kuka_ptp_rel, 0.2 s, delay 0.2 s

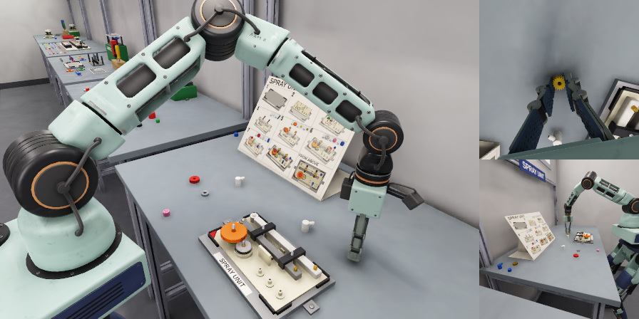R joints 6 56 -47 89 46 57 8, 474 -330 25, -1 0 -100, -96 -26 1, 20. Torso joints 380. Base. Camera -78 -480 525, 66 59 -47, 66 -75 -1

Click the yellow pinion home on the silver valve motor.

PTP_REL {A1 -0.10, A2 -0.27, A3 -0.21, A4 -0.22, A5 -0.29, A6 0.43, A7 0.28}
GRIP(0.0)
